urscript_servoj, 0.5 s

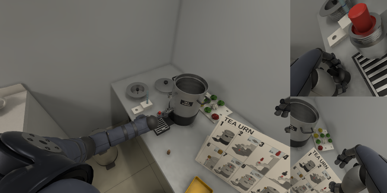R joints 111 59 -95 122 -104 73 -124, 501 -200 452, 0 0 -100, 98 18 0, 41, tips 15 19 124, 23 75 126, 6 75 126, -10 40 66, -22 39 60. L joints 18 25 -40 85 -7 -88 95, 508 276 25, 0 1 -100, -51 -86 -1, 29, tips 15 -26 124, 24 -70 125, 6 -70 125, -10 -41 61, -21 -40 55. Torso joints 800. Base. Camera 120 40 763, 61 35 -71, 50 -87 0
servoj([1.9342, 1.0371, -1.6627, 2.1318, -1.8211, 1.2742, -2.1689]) # right
rq_move(147) # right
set_thumb([0.015, 0.019, 0.124]) # right
set_index([0.023, 0.075, 0.126]) # right
set_middle([0.006, 0.075, 0.126]) # right
set_ring([-0.010, 0.040, 0.066]) # right
set_little([-0.022, 0.039, 0.060]) # right
servoj([0.3149, 0.4313, -0.6943, 1.4842, -0.1207, -1.5276, 1.6567]) # left
rq_move(178) # left
set_thumb([0.015, -0.026, 0.124]) # left
set_index([0.024, -0.070, 0.125]) # left
set_middle([0.006, -0.070, 0.125]) # left
set_ring([-0.010, -0.041, 0.061]) # left
set_little([-0.021, -0.040, 0.055]) # left
set_torso([0.800])
set_base([0.000, 0.000, 0.0000])

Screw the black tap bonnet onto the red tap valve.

set_little([-0.021, 0.039, 0.060]) # right
servoj([0.3247, 0.4506, -0.6867, 1.5938, -0.0986, -1.6523, 1.6635]) # left
rq_move(217) # left
set_thumb([0.016, -0.039, 0.121]) # left
set_index([0.023, -0.063, 0.124]) # left
set_middle([0.006, -0.063, 0.123]) # left
set_ring([-0.010, -0.042, 0.057]) # left
set_little([-0.021, -0.040, 0.052]) # left
set_base([0.000, 0.000, -0.0001])
